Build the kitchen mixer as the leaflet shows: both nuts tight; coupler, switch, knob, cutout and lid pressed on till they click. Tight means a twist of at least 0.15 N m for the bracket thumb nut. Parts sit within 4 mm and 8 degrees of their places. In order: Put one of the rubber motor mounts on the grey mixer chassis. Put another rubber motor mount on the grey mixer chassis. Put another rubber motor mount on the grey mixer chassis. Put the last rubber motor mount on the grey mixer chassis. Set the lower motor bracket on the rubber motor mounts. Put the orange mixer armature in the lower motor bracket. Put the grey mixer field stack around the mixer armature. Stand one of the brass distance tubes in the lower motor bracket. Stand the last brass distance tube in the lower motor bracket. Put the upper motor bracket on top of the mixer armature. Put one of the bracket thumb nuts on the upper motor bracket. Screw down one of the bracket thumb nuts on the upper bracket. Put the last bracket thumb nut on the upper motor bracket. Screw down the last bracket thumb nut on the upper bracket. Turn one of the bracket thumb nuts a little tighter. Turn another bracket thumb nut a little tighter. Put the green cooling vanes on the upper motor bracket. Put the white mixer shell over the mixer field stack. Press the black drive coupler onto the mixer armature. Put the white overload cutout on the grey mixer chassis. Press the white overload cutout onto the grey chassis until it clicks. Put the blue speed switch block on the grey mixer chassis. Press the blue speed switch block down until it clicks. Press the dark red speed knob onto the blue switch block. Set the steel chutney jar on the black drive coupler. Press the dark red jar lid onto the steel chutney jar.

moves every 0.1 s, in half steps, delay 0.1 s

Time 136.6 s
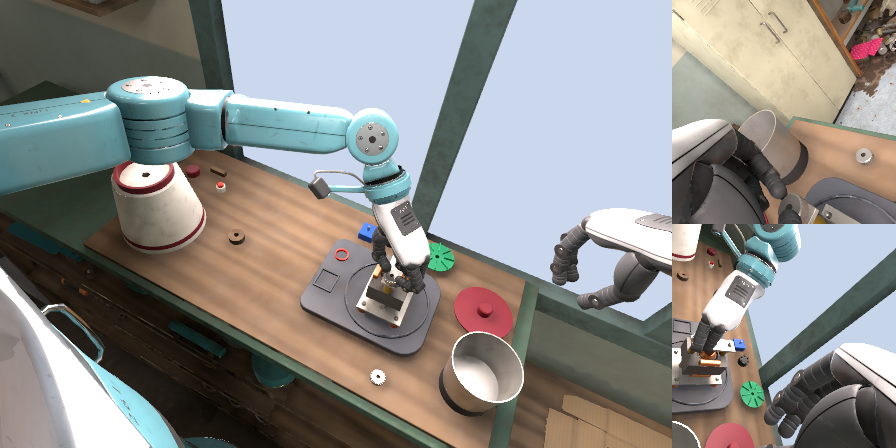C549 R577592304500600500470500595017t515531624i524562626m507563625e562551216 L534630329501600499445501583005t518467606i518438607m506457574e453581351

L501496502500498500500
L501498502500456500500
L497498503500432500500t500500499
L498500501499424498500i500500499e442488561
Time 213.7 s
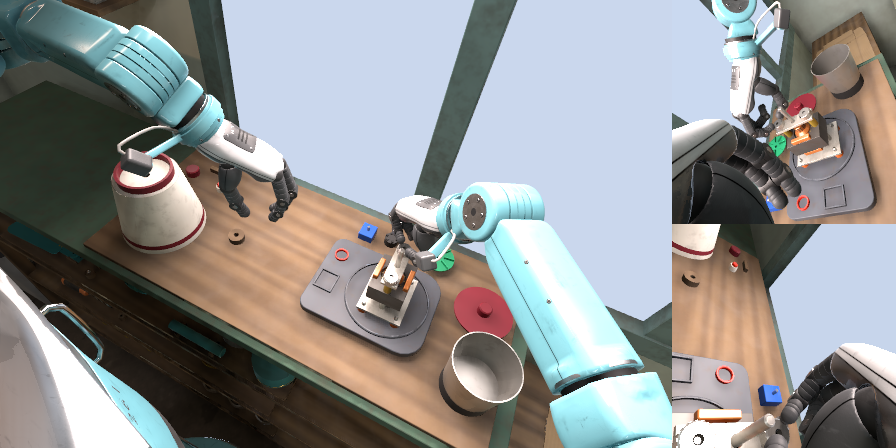C549 R540630342500600500452500588005t518533608i518561607m506543574e560581250 L483608341500600500400500495026t515473624i523433625m507432625e397565378

R499502504500396500500
R499502504500394500500t499498500
R498502501500398500500t500500499i500500499
R497506499500426500500t500501498
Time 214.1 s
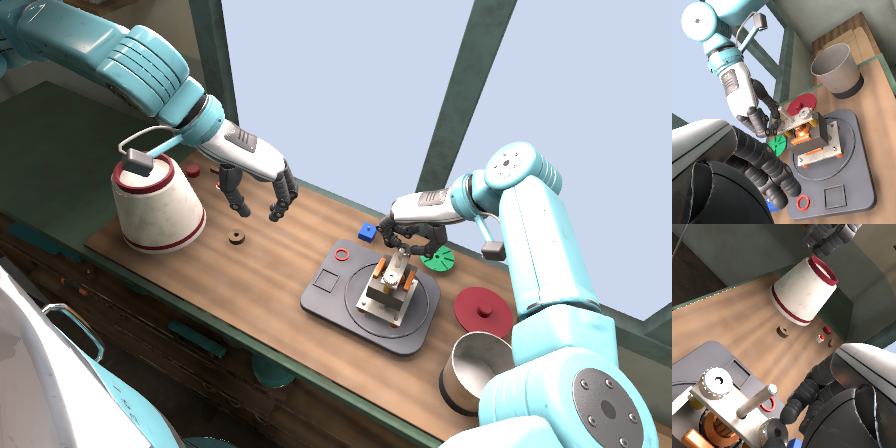C549 R540630343499600500406498533007t518531608i518561608m506543574e552582266 L483608341500600500400500495026t515473624i523433625m507432625e397565378

R497512499499464498500
R500512500499520496500t499503498e520506477
R502512499499568496500i500500501e558518422
R502510499499596498500e568522393
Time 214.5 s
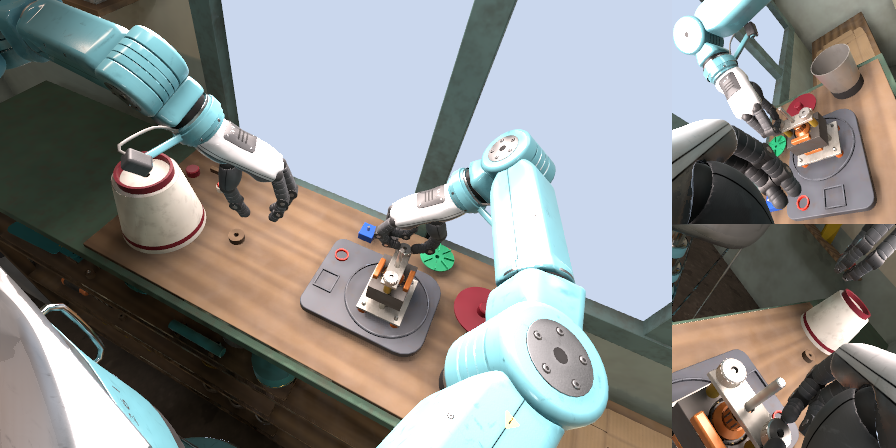C549 R540631343499600500403499523007t518530607i518561606m506543574e546581275 L483608341500600500400500495026t515473624i523433625m507432625e397565378

R504510499500610500500t500504498e561508391
R504510499500610500500i499501503e547498406
R504510499500600500500t501505498e531488429
R502508499502588499500e518494452
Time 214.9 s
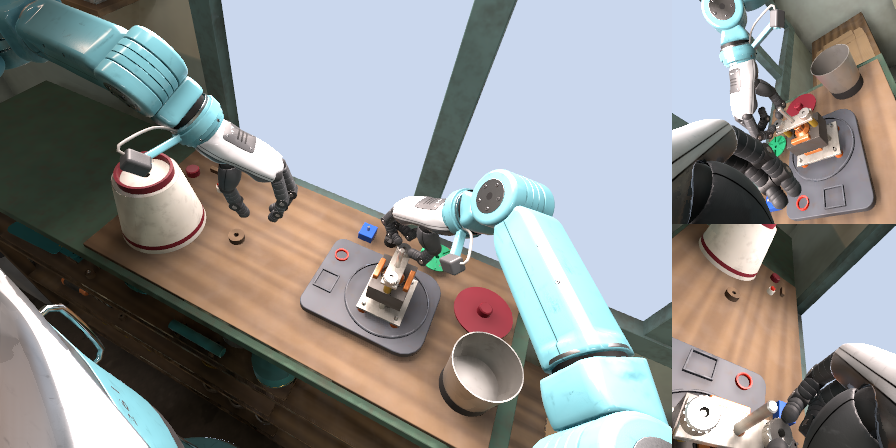C549 R540631342500600500444500583007t517530607i518561606m506543574e558582255 L483608340500600500400500495026t515473624i523433625m507432625e397565378

R502502499503566501500t501505497i499501504e509506470
R502496499503536501500t501506497
R503496501500484500500
R501498502499438498500t501506497
